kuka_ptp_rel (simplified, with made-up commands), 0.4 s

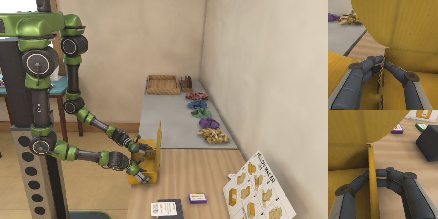R joints -10 -13 87 43 -32 52, 515 -149 857, 76 -20 -63, -8 -98 21, 10, tips 0 -36 149, 12 -8 129, -12 -10 130. L joints -13 -14 78 104 -27 -10, 520 105 878, 93 3 -38, 4 -100 1, 0, tips 0 7 144, 12 -6 146, -12 -7 146. Torso joints 776. Base. Camera 535 -1234 1739, 4 92 -39, 100 -3 3

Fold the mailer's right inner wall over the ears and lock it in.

R: PTP_REL {A1 0.55, A2 -0.08, A3 2.64, A4 -7.06, A5 -4.01, A6 7.86}
R: GRIP(0.0)
R: SET_thumb({thumb_x 0.0, thumb_y 1.3, thumb_z 0.1})
L: PTP_REL {A1 -0.06, A2 -0.08, A3 0.17, A4 -0.08, A5 0.08, A6 0.10}
L: GRIP(0.3)
